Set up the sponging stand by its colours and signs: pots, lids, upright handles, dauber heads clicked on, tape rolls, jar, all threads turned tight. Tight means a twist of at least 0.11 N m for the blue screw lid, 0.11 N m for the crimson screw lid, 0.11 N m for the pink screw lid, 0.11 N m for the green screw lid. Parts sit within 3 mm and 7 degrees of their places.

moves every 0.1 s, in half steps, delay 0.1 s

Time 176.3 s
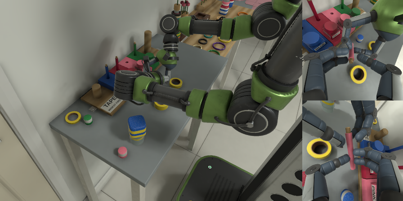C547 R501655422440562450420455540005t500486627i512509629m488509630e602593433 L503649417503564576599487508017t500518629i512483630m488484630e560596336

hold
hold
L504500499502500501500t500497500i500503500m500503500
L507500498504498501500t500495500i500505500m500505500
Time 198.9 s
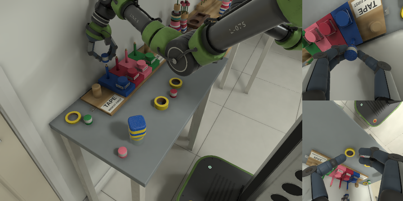C547 R558636438484599499521502402026t500478629i512521631m488520630e653606428 L456637435505600505412507453019t500516644i512481646m488481646e527589377

L503526499
L503522499
L501520498
L501518498
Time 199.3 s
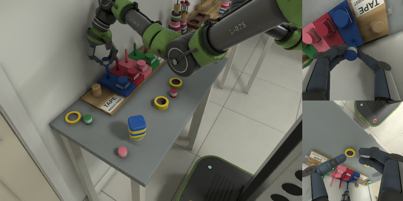C547 R558636438484599499521502402026t500478629i512521631m488520630e653606428 L456641436505600506412507453018t500516644i512481646m488481646e527589377

L501522498
L503526497
L503530497
L503532497
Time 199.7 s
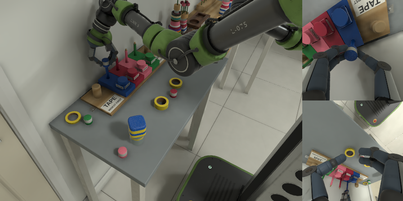C547 R559636438484599499521502402026t500478629i512521631m488520630e653606428 L456642436504600506412507453018t500516644i512481645m488481645e527589377

Lt500473486i500522492m500522492
L501524496
hold
hold
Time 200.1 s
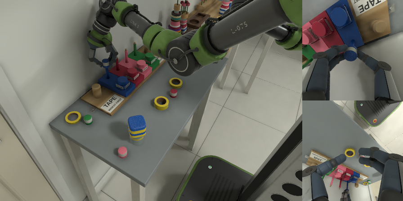C547 R559636438484599499521502402026t500478629i512521631m488520630e653606428 L456643436504600506412507453018t500515643i512480646m488480646e527589377

L503516497
L503508497
L503504497
L503500497
hold
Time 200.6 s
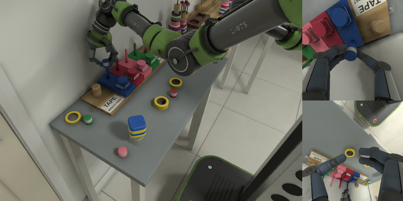C547 R558636439484599499521502402026t500478629i512521631m488520630e653606428 L456643436505600506412507453018t500515643i512480646m488480646e527589377

hold
hold
L503500497
hold
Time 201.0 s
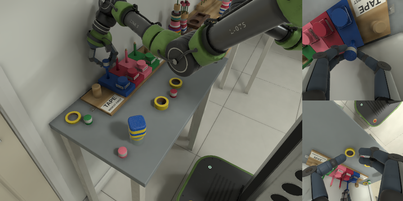C547 R558636438484599499521502402026t500478629i512521631m488520630e653606428 L456643436505600506412507453018t500515643i512480646m488480646e527589377

hold
Rt500497503i500503502m500503503
Rt500485512i500515511m500515512 Li500524490
Rt500465517i500534517m500535517
Rt500455513i500543513m500544513
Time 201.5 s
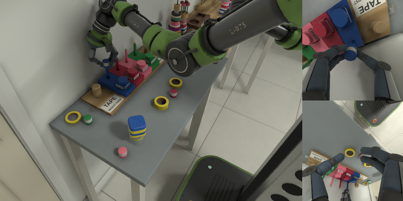C547 R558636438484599499521502402057t500462641i512536642m488536643e653606428 L456643436505600505412507453018t500515643i512480646m488480646e527589377

Ri500537504m500537504
Rt500480499i500522499m500522499
Rt500492498
hold
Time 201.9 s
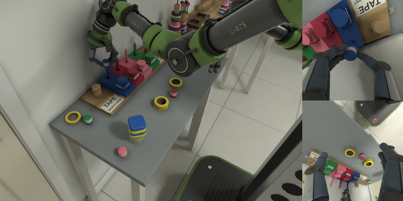C547 R558636438484599499521502402126t500426646i512574647m488574647e653606428 L456643435505600505412507453018t500515643i512480646m488480646e527589377

Rt500499499i500499500m500499500 Lt500475488i500523491m500522491
R499502497t500509500i500491500m500490500 Lt500488495i500511496m500511496
R494506494500498500500t500512500i500488500m500488500 Lt500501500i500500501m500500501
R487510489t500511500i500489500m500489500 Lt500501500i500498500m500498500
R481512488501496498500t500511499i500490499m500490499 Lt500502500i500497500m500497500
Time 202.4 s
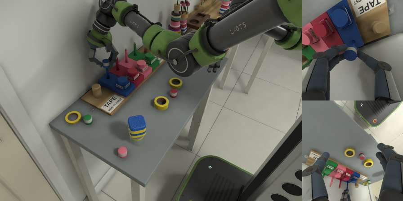C547 R557637438484599499522502402106t500438646i512561647m488561647e652606428 L456643435505600505412507453023t500518644i512478647m488478647e527589377

R477516486501496498500t500511500i500490500m500489500 L506484495t500503500i500497500m500497500
R474518483501494496500t500511500i500489500m500489500 L514458490t500507501i500495500m500495500
R469520480501492496500t500512500i500488500m500488500 L538448466499504502500t500508501
R467524479502490494500t500511500i500489500m500489500 L568460429499508502500t500506501i500498500m500498500
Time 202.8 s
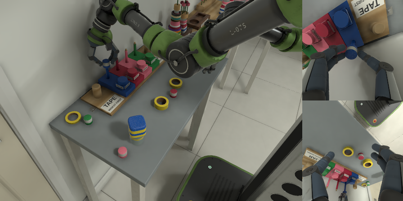C547 R552640435487599499526502403078t500452646i512547647m488547647e648607429 L459638433505600505411507454034t500525644i512473647m488473647e529591375

R464526476502490494500t500511500i500489500m500489500 L582478392499514502500t500504501
R462526475502490494500t500512500i500488500m500488500 L577490363499518502500
R460526475502488494500t500512500i500488500m500488500 L564496344497520501500
R459528477502488492500t500512500i500488500m500488500 L553500336497522501500
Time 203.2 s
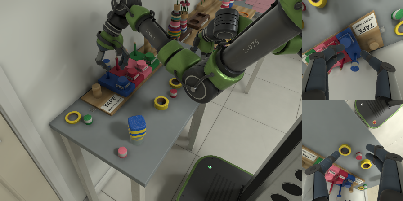C547 R547644432490599499531502405054t500464646i512536647m488535647e641609428 L470636414504600505408505462037t500527645i512473647m488473647e542603359

R457528476502486492500t500503499i500497499m500497499 L549500337497524501500
R457530476502486492500t500509498i500493499m500493499 L547500337497524503500
R459528477502486494500t500502500i500498500m500498500 L547500337497526503500
R459528477502488494500t500508498i500493499m500493499 L547500337497526503500
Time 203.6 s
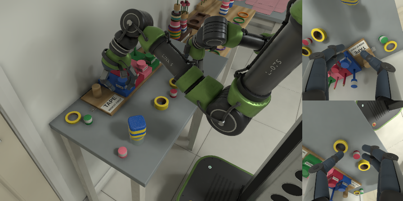C547 R540649428495600500538502408038t500473645i512528646m488528646e633610427 L478636388503600504403504474037t500527645i512473647m488473647e557609340

R461528477500488494500t500499500i500500501m500500501 L547500337497526503500
R463526478500490494500t500498500i500499500m500500501 L546500339497524503500
R464524480501490496500t500497501m500501500 L542508339497524503500
R468522482501492496500 L537520342497522503500
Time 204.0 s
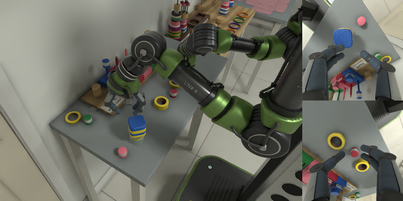C547 R532654424498600500545501410037t500472645i512526646m488527647e626610426 L485637357502600502400502490037t500527645i512473647m488473647e576609329

R471520485 L514552381497522503500
R477516486501496498500 L484588438497520503500
R480514490501496498500 L462608488497516503500
R484512491 L456604513497512503500
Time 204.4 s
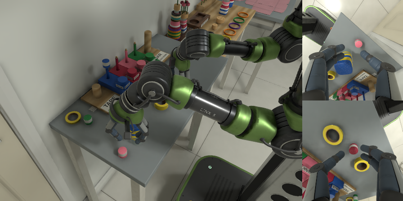C547 R529657422500600500547500411037t500472645i512526646m488526646e621610425 L484648347501600501400501500037t500527645i512473647m488473647e584608329

R487508494 L465576518
L482542511499504502500
hold
L502502501
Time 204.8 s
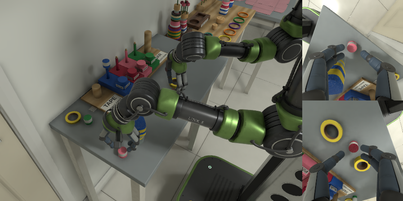C547 R527658422500600500547500412037t500472645i512526646m488526646e619610425 L479658349500600500400500504037t500527645i512473647m488473647e581609330

hold
hold
hold
hold
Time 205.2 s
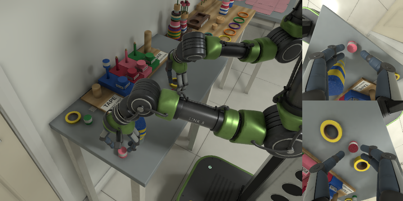C547 R527658422500600500547500412037t500472645i512526646m488526646e619610424 L479658349500600500400500504037t500527645i512473647m488473647e581609330

L501498503
L503498503
hold
hold
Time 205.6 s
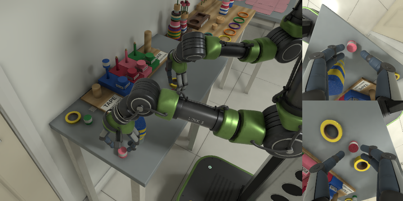C547 R527658422500600500547500412037t500472645i512526646m488526646e619610424 L479658349500600500400500504037t500527645i512473647m488473647e581609330

hold
R503514499
R503528499
R503540499
R503544499
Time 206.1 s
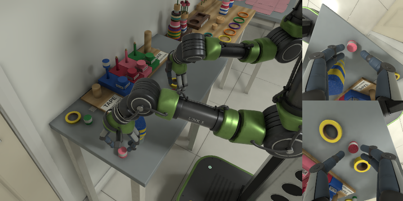C547 R527661421500600500547500412037t500472645i512526646m488526646e619610425 L479658349500600500400500504037t500527645i512473647m488473647e581609330

R503540499
R502534501
R502522501
R502510501
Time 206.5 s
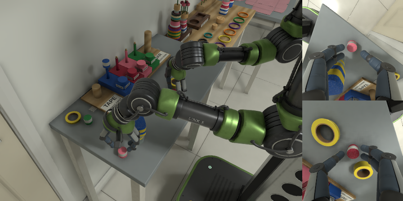C547 R527667421500600500547500412037t500472645i512526646m488526646e619610425 L479658349500600500400500504037t500527645i512473647m488473647e581609330

hold
hold
Rt500503500i500496500m500497500
Rt500504500m500496500
Ri500496500
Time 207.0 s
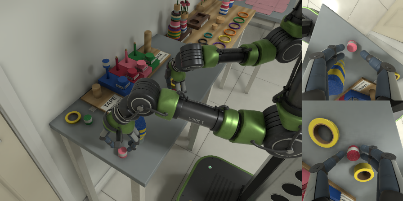C547 R527668421500600500547500412034t500473645i512525646m488525646e619610425 L479658349500600500400500504037t500527645i512473647m488473647e581609330

Rt500504500i500496500m500496500
Rt500504500i500496500m500496500
Ri500496500m500496500
Rt500504500i500496500m500496500
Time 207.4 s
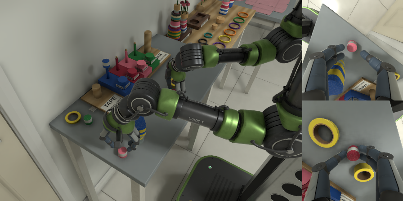C547 R527668421500600500547500412024t500478645i512520647m488520646e619610425 L479658349500600500400500504037t500527645i512473647m488473647e581609330

Rt500499500i500500501m500496500
Rt500504499i500497499m500497499
Rt500516494i500487495m500489496
Rt500527487i500479491m500481492
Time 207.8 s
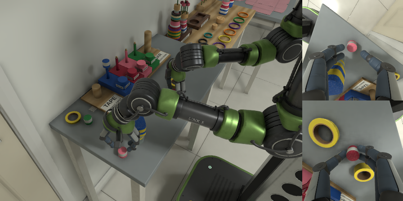C547 R527668421500600500547500412021t500480645i512518646m488518646e619610425 L479658349500600500400500504037t500527645i512473647m488473647e581609330

Rt500521491i500484494m500485494
R500496500i500482494m500483494
R492476504t500520492i500482493m500482493
R478454510500502500500i500481493
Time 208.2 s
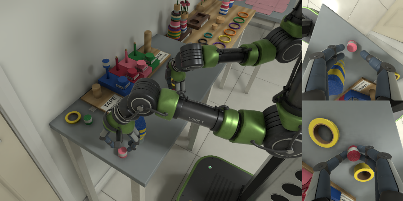C547 R527667421500600500547500412019t500482644i512518646m488518646e619610425 L479658349500600500400500504037t500527645i512473647m488473647e581609330

R444440526500510500500t500521491
R409436543498518499500i500480492m500481492
R384436556498526499500t500522490
R371434562498532499500i500479492m500480492
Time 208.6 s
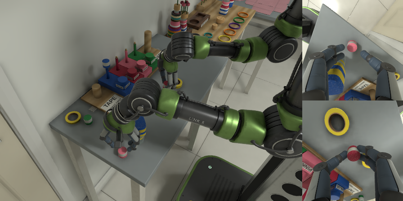C547 R514657427501600499540499408019t500482644i512518646m488518646e606608423 L480658349500600500400500504037t500527645i512473647m488473647e581609330

R367434563498536499500t500523490
R366434565498538499500t500524489i500479491m500479491
R366434565498538499500i500478491
R366432565499538502500m500478491
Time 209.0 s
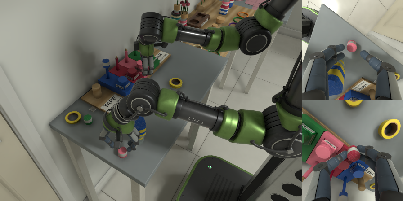C547 R489646439501600498517497402019t500482644i512518646m488518646e581598424 L479658349500600500400500504037t500527645i512473647m488473647e581609329

R369432564499536502500t500527487i500476490m500477490
R372436560499532502500 L502498501
R391444554499524502500
R415454543500518500500
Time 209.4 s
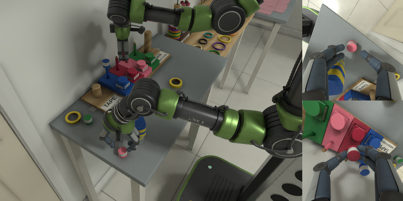C547 R468636448501600497500497400019t500482644i512518646m488518646e557580428 L479658349500600500400500504037t500527645i512473647m488473647e581609329

R450470526
R477484514
hold
R503498503499500502500
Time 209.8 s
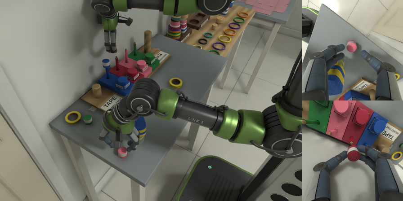C547 R463634451501600497497497400019t500482644i512518646m488518646e549570430 L479658349500600500400500504037t500527645i512473647m488473647e582609329

hold
hold
hold
R512504502497500501500
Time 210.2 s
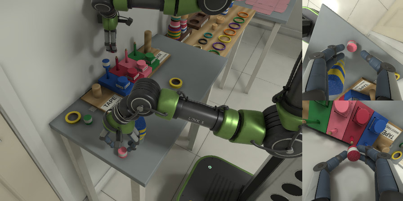C547 R463634451500600497497497400019t500482644i512518646m488518646e549570430 L479658349500600500400500504037t500527645i512473647m488473647e581609329

R521508500496500505500
R523514501
R516520501
R508526500
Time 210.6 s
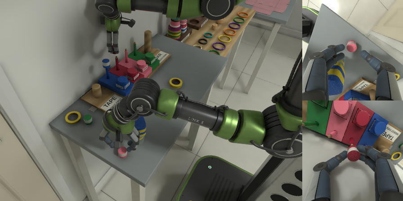C547 R466636451498600495497495400019t500482644i512518646m488518646e553575430 L479658349500600500400500504037t500527645i512473647m488473647e581609329

R504530501
R502526501
R502520501
R504518501
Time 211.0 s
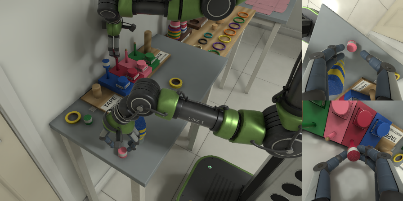C547 R466641451498600495497495400019t500482644i512518646m488518646e552574431 L479658349500600500400500504037t500527645i512473647m488473647e581609329

R504518501
R506522500
R504526499
R504530499
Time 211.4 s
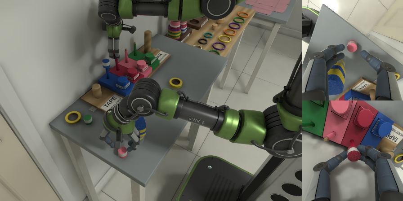C547 R466642451498600495497495400019t500482644i512518646m488518646e552573431 L480658349500600500400500504037t500527645i512473647m488473647e581609329

R506530500t500526488i500476489m500476489
R508530500t500527487i500476490m500478491
hold
hold
